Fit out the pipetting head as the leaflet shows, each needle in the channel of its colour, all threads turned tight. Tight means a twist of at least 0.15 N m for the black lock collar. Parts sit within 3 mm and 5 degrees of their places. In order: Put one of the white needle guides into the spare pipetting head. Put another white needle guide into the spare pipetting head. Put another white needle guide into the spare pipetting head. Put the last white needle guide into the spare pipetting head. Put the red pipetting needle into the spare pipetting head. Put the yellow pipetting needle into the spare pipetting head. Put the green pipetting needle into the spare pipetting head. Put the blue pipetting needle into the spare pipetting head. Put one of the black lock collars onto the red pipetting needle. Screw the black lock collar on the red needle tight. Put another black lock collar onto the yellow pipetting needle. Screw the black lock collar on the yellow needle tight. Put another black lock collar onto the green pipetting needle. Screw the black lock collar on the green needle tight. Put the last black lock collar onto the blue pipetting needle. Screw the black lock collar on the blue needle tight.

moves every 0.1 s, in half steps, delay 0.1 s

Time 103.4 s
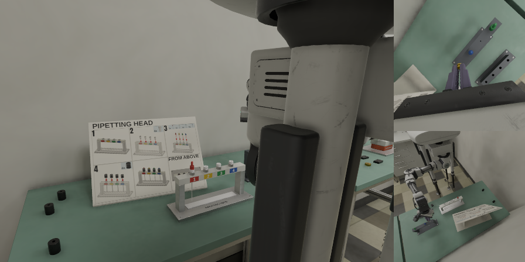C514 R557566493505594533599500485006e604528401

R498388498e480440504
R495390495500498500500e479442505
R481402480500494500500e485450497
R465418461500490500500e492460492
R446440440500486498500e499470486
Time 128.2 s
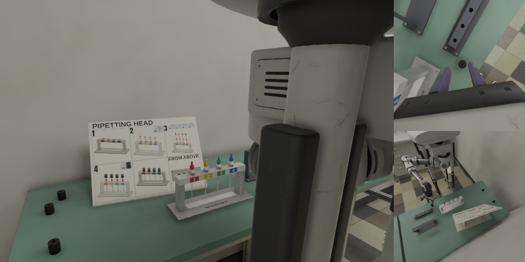C514 R570595443509596528594500467041e623526359

R502526500
R500508500
hold
hold
R500520500
R500542500
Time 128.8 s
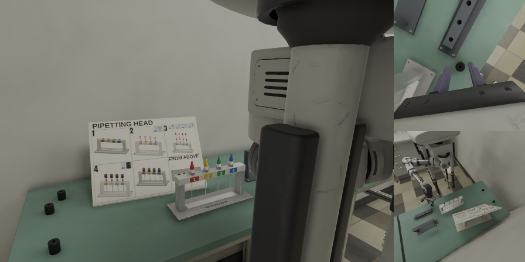C514 R571600443509596528594500466041e624530359

R498552500
R498546498
R500528498500498500500
hold
hold
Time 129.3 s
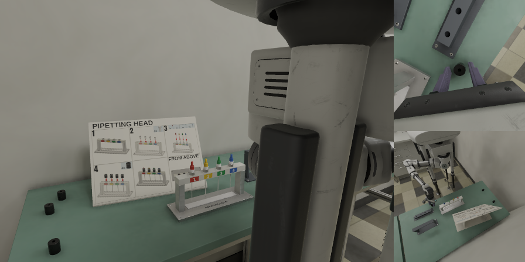C514 R570610443509596528594501467041e624536360

R500500500500500500476
hold
hold
hold
hold
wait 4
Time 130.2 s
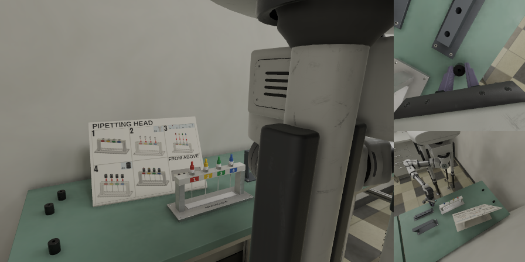C514 R570610443509596528594500467025e624536360

hold
hold
R500500500500500500490
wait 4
R500478500
R500452498
R488424492500496498500
R473410488500492500500e495444497
